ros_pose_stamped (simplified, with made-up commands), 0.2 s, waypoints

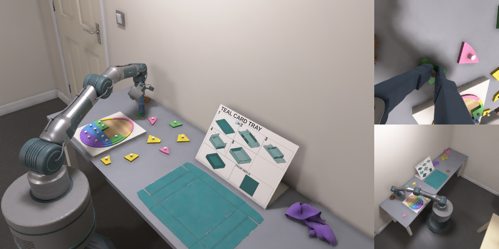R 727 -41 772, -25 -19 -95, -76 -57 32, 11. Base. Camera -598 -843 1768, 76 29 -57, 39 -92 5
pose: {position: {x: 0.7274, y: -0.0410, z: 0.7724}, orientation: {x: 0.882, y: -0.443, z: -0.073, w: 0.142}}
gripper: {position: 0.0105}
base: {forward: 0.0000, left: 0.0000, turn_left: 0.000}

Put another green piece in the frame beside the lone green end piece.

pose: {position: {x: 0.7273, y: -0.0409, z: 0.7924}, orientation: {x: 0.882, y: -0.443, z: -0.073, w: 0.142}}
gripper: {position: 0.0080}
